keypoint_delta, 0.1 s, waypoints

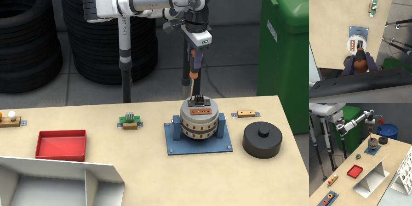R 119 941 1232, 0 100 -1, -40 1 92, 31. Base. Camera 1261, 0 67 74, 100 0 0

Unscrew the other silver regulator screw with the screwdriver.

R497502503517500529483500471 B500500500
